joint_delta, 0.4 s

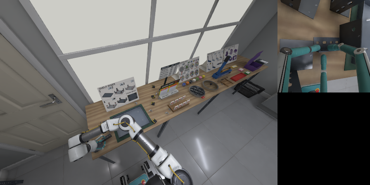R joints 108 -14 -105 74 -97 99 15, 523 150 27, 32 -39 -86, -37 -89 27, 21, tips 0 -17 200, 15 9 199, -15 8 200. Torso joints 239. Base. Camera 175 -36 956, 59 -29 -75, -44 -90 0

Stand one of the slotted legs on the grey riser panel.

R500500500500500500500483t500509500i493496501m508496500 B500500500
